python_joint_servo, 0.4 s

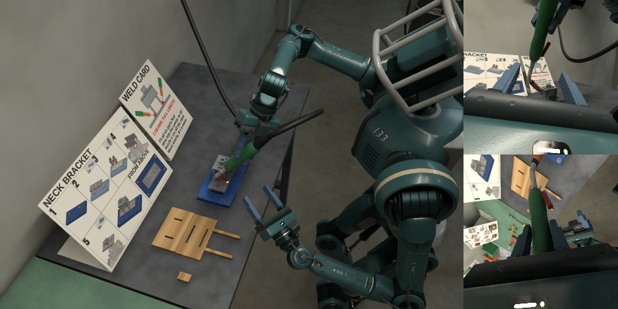R joints 107 15 -85 95 -89 73 145, 469 76 289, 32 37 -87, -81 -38 -45, 34. L joints -13 16 -3 118 -52 36 -113, 427 131 178, 63 -66 41, -64 -74 -21, 72. Torso joints 409. Base. Camera 386 867 1117, 10 -68 -72, -99 -12 -2
right.servo_j([1.864, 0.270, -1.480, 1.661, -1.546, 1.278, 2.527])
right.gripper.move(0.034)
left.servo_j([-0.219, 0.286, -0.047, 2.067, -0.912, 0.621, -1.966])
left.gripper.move(0.072)
torso.move(0.409)
base.move(0.000, 0.000, 0.000)

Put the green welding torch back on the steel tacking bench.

right.servo_j([1.869, 0.498, -1.421, 1.816, -1.519, 1.254, 2.195])
right.gripper.move(0.024)
left.servo_j([-0.301, 0.388, 0.096, 2.181, -0.840, 0.630, -1.869])
left.gripper.move(0.110)
torso.move(0.408)
